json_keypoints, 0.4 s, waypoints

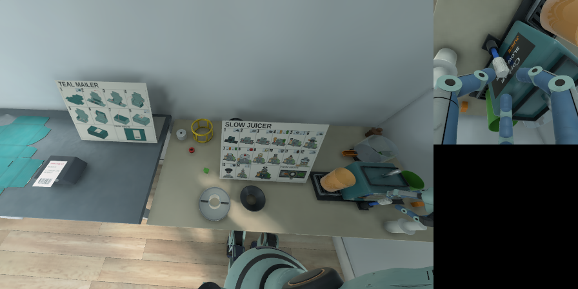R 297 -386 916, 29 7 -95, 93 20 30, 36, tips 0 -24 147, 21 12 146, -26 16 147. Base. Camera 42 226 1462, 52 12 -85, 23 -97 0
{"arm": {"points": [262.2, -394.5, 1030.3, 270.5, -391.5, 907.3, 323.1, -380.2, 924.1], "thumb": [0.0, -23.9, 146.7], "index": [21.1, 12.4, 146.3], "middle": [-25.9, 15.5, 147.2]}, "base": [0.0, 0.0, 0.000]}

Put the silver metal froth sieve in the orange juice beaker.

{"arm": {"points": [263.1, -395.4, 1034.5, 272.8, -391.8, 912.0, 322.4, -381.0, 927.8], "index": [21.1, 12.3, 146.4], "middle": [-21.2, 12.7, 146.3]}, "base": [0.0, -0.2, 0.000]}
